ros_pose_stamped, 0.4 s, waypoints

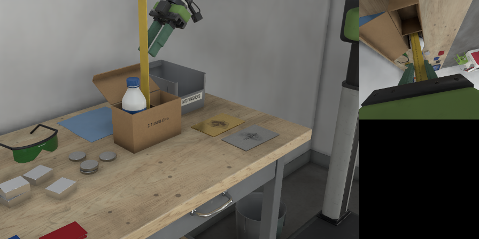R 709 -397 275, 70 0 -71, 1 100 0, 33. Camera 1470 510 593, -64 -65 -41, -72 70 0
pose: {position: {x: 0.7093, y: -0.3967, z: 0.2747}, orientation: {x: 0.004, y: 0.926, z: 0.001, w: 0.378}}
gripper: {position: 0.0326}

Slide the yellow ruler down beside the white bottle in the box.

pose: {position: {x: 0.7095, y: -0.3964, z: 0.2260}, orientation: {x: 0.009, y: 0.924, z: 0.005, w: 0.383}}
gripper: {position: 0.0004}
